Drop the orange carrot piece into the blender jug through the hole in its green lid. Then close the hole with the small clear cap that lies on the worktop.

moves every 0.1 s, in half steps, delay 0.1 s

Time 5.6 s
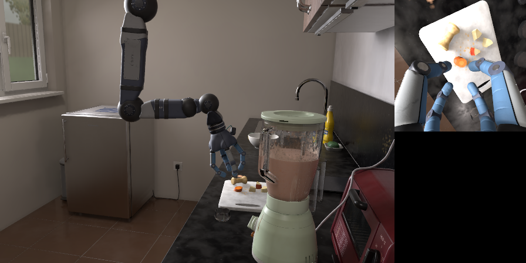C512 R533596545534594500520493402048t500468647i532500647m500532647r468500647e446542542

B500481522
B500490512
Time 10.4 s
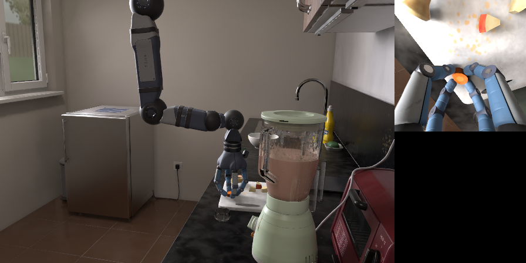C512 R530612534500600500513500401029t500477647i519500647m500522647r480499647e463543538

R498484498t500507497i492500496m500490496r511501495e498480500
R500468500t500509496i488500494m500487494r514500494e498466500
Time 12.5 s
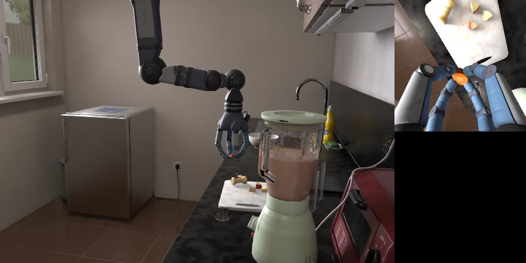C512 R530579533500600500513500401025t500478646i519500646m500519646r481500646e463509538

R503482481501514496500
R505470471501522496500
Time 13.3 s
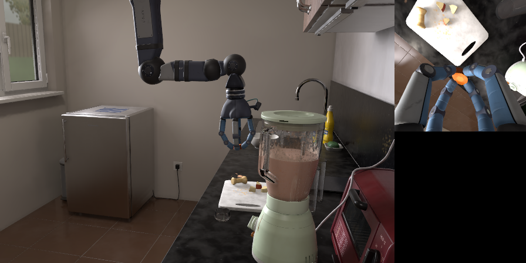C512 R533565519509600498474501403025t500478646i519500646m500519646r481500646e463509537

R511458456499534492500
R509458456501534492500
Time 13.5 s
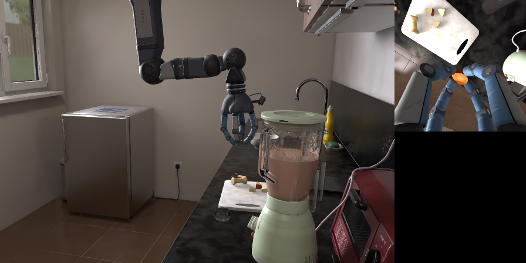C512 R534560514512599497462501408025t500478646i519500646m500519646r482500646e465509537

R509458456501534492500
R509458458499534494500
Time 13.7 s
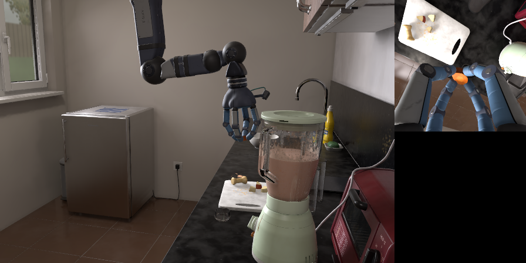C512 R535555509514599496450504414025t500478646i519500646m500519646r482500646e466509536

R511458458499534494500
R509460456501534492500
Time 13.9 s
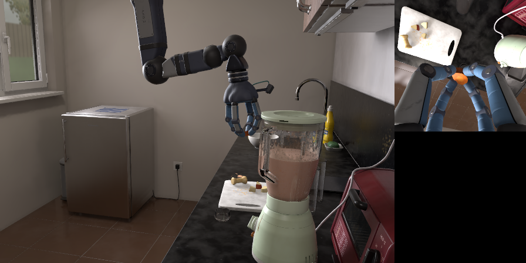C512 R536551504516598493439505421025t500478646i519500646m500519646r482500646e469509534

R509458456500534490500
R509458458500534490500
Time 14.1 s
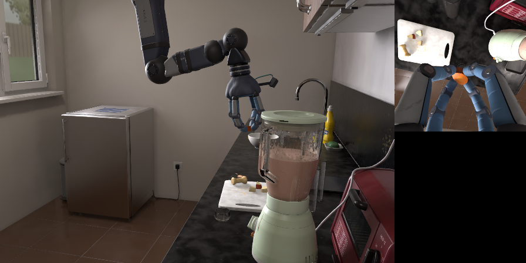C512 R538545498519598491427508432025t500478646i519500646m500519646r482500646e470508533

R511458458500534490500
R509460458498532490500
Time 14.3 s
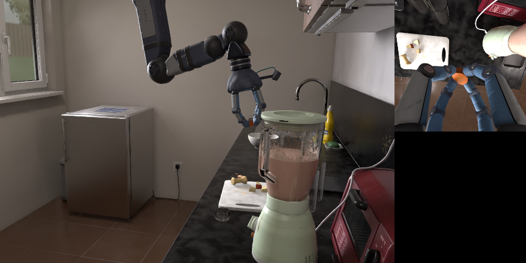C512 R539541495521597489421511440025t500478646i519500646m500519646r482500646e473508531

R509460458498532488500
R509460458500532488500
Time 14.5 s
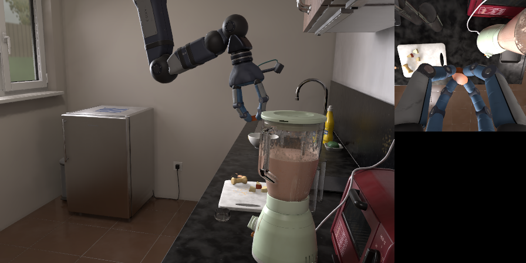C512 R540537490524596486415514450025t500478646i519500646m500519646r482500646e475507529

R511458456500532488500
R511458452500532488500
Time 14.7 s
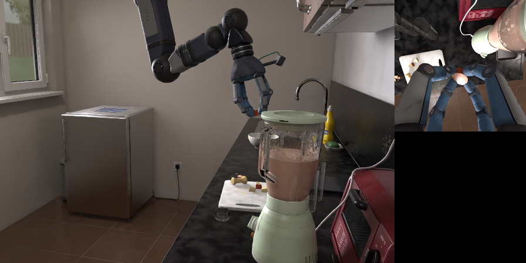C512 R541532485527595483410519461025t500478646i519500646m500519646r482500646e477507527

R512458445502534488500i490502495
R514458437502534489500
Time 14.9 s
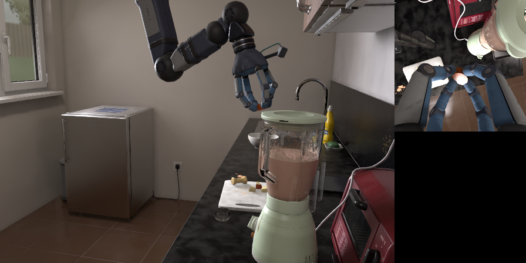C512 R542527479529594480407523473025t500478646i519500646m500519646r482500646e480505523

R517460428503532491500
R521464416503528495500
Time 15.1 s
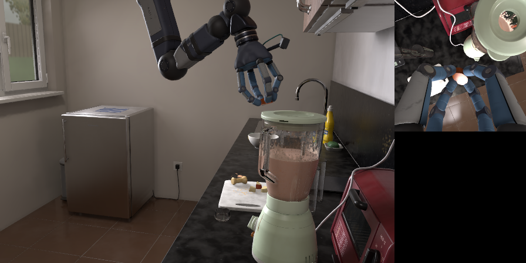C512 R544523472530593477405527486025t500479646i519500646m500519646r482500646e484503518

R523472405502522500500
R524484399501514504500
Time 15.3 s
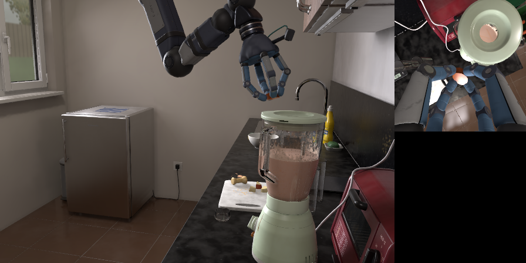C512 R547519462529593476404529496025t500479646i519500646m500519646r482500646e489499511

R523498401501504506500
R519514416501500506500
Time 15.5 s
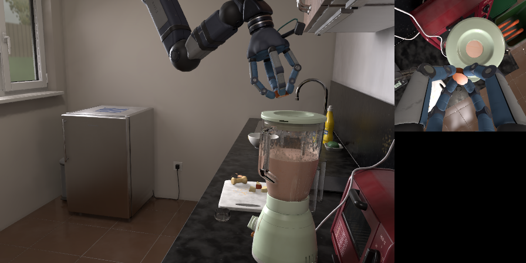C512 R549518450526593476404527500025t500479646i519500646m500519646r482500646e494494504

R515528439499500504500
R507534468
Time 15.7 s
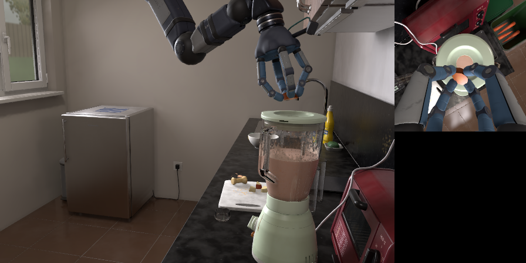C512 R551520442524594476403524500025t500479646i519500646m500519646r482500646e495491500

R503534491
R500522502
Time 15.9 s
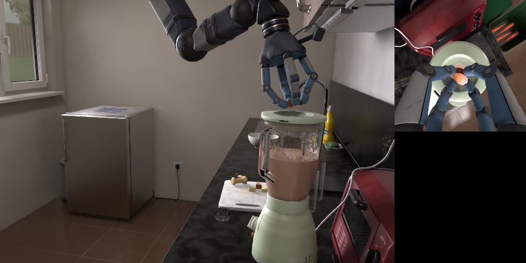C512 R552524439523594476403524500025t500479646i519500646m500519646r482500646e495491500

R500508502
hold
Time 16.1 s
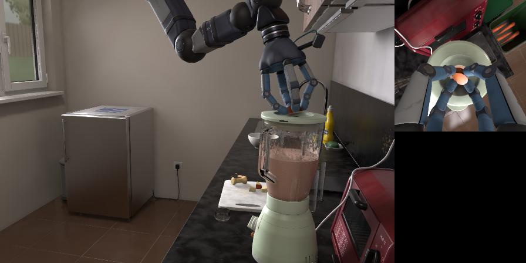C512 R552525439523594476403524500025t500479646i519500646m500519646r482500646e495491500

hold
R500502502
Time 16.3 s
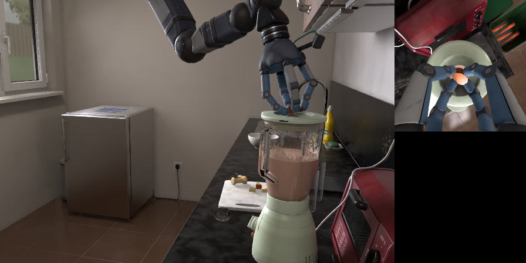C512 R552526439524594475403524500025t500479646i519500646m500519646r482500646e495491500

R499504504
R499504504
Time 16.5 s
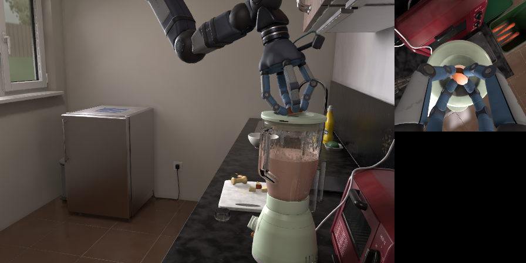C512 R552526440524594475403524500025t500479646i519500646m500519646r482500646e494492501

R501502504
R500500502
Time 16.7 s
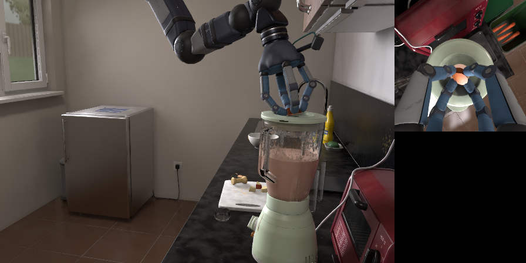C512 R552526440524594475403524500025t500479646i519500646m500519646r482500646e494492501

hold
hold
hold
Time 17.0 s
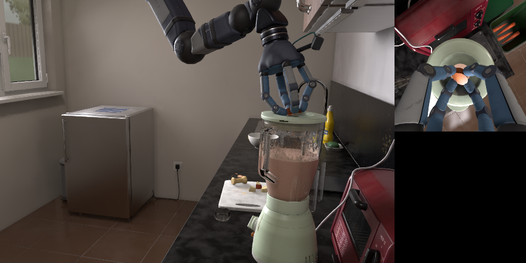C512 R552526440524594475403524500025t500479646i519500646m500519646r482500646e494492501

Rt500503499i495501498m500495498r507500497
Rt500501500i499500500m500499500r501500500
Rt500499500i501500500m500501500r499500500
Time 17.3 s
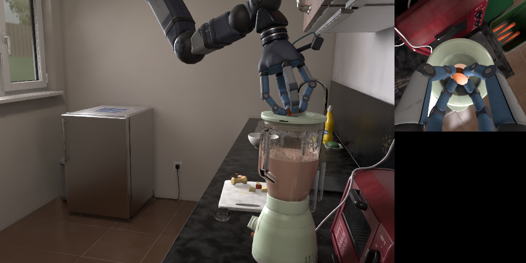C512 R552526440524594475403524500026t500478646i519500646m500520646r481500646e494492501

hold
Rt500499499i501500499m500501499r499500499
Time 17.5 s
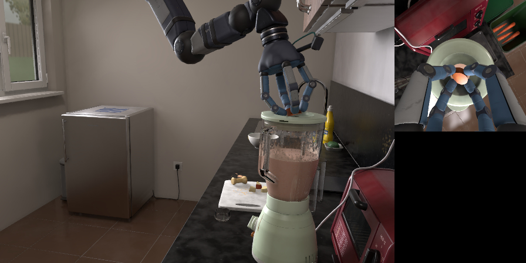C512 R552526440524594475403524500028t500477646i520500646m500521646r480500647e494492501

Rt500499500
Rt500495500i505500500m500505500r495500500
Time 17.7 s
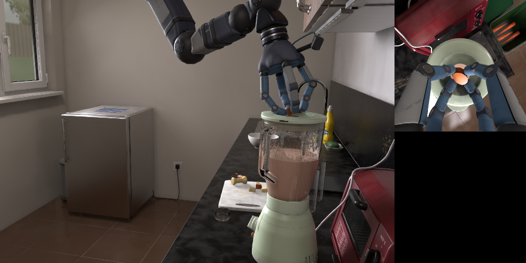C512 R552526440524594475403524500029t500477646i521500645m500522646r479500646e494492501

Rt500494501i507500501m500507501r492500501
Rt500496501i507500501
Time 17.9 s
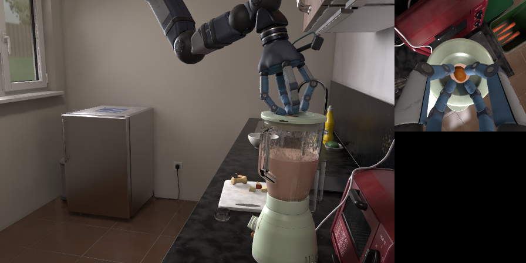C512 R552526440524594475403524500036t500473646i524500646m500524646r476500646e494492501

Rm500505501r494500501
Rm500504501r495500501
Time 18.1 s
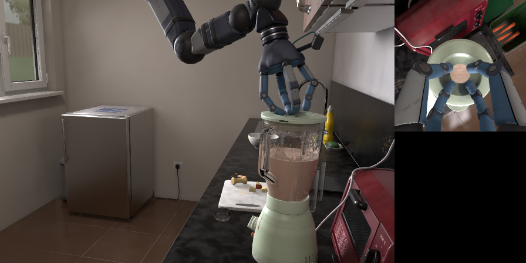C512 R552526440524594475403524500039t500471647i528500646m500526646r474500646e494492501

Rm499505501r495501501
Rr495501501
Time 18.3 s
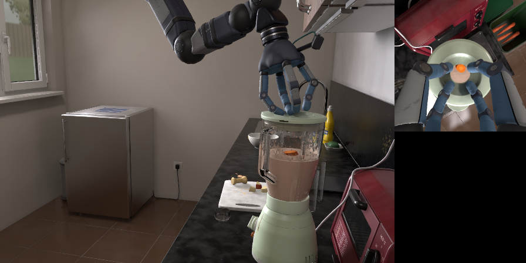C512 R552526440524594475403524500040t500471647i528500646m500527646r473500646e494492501

Rr495501501
Rm500504501r495501501
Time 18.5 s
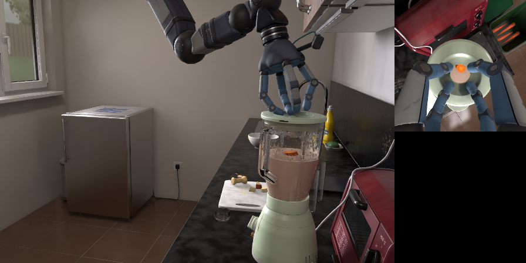C512 R552526440524594475403524500041t500471647i529500646m500528646r472500646e494492501

Rm500504501
hold
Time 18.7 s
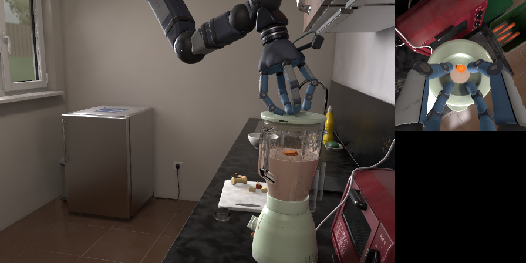C512 R552526440524594475403524500041t500471647i529500646m500528646r472500646e494492501

R498494502t500497500i503500500m500508501r492500501
R497476505t500493499i507500500m500512501r488500500
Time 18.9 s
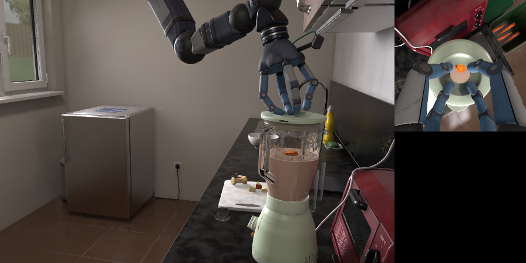C512 R551525440524594475403524500048t500469647i530500646m500533647r467500647e494492501

R489464520t500491500i510500500m500511500r488500500
R471468547500500498500t500493500m500505500r495500500
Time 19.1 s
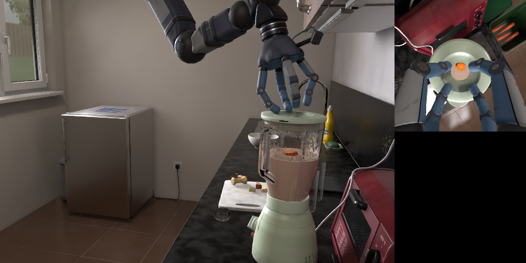C512 R551521442524594475403525500058t500465647i534500646m500539647r461500647e494492501

R455484572499500496500m500501500r499500500
R449498583497500496500m500499500r502500500
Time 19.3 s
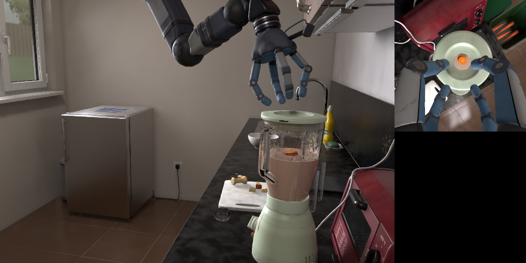C512 R546519450525593475404526500063t500462647i538500646m500540647r460500647e490496506

R450518583497498496500
R452538579502498500500
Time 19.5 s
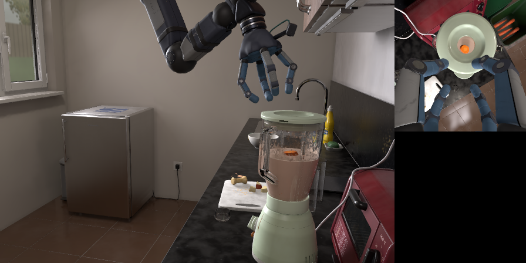C512 R540520459527592473404528499062t500461647i539500646m500540647r461500647e484502514

R456558568502498502500
R464572556502496502500
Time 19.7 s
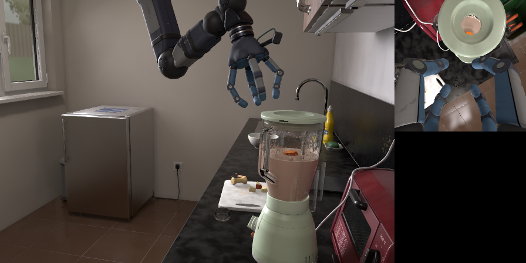C512 R535526467527593474404527498062t500461647i539500646m500540647r461500647e478505521

R471584547502494502500
R478590538502494502500
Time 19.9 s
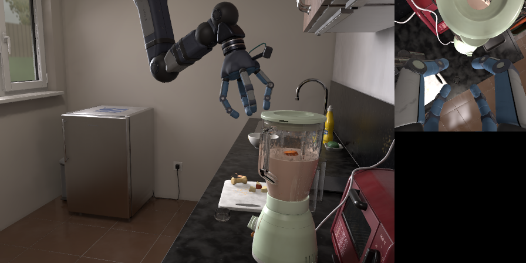C512 R531538473527593476404526496062t500461647i539500646m500540647r461500647e471508527

R479592534500494502500
R481592531500494502500
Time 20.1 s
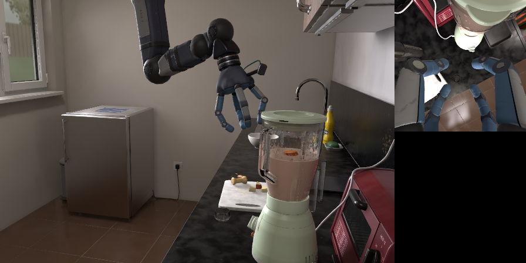C512 R530546476526594476404526494062t500461647i539500646m500539647r461500647e466509533

R481594531
R481594531500496500500
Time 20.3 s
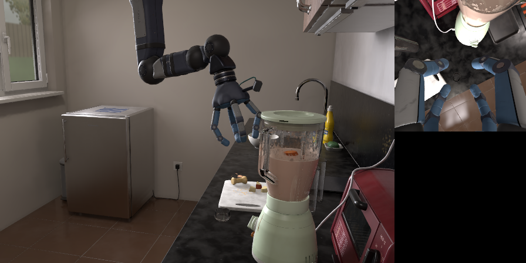C512 R528557479526594477403525493062t500461647i539500646m500539647r461500647e461509536

R481594531500494502500
R481594531500494502500
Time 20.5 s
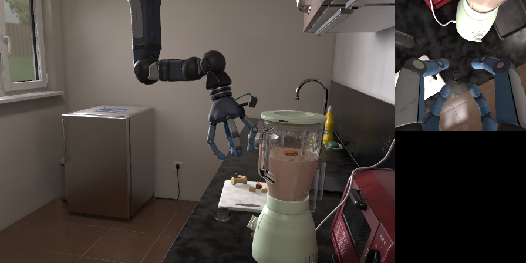C512 R525570483526594478403524490062t500461647i539500646m500539647r461500647e458509539

R481592531500494500500
R481592533500494500500
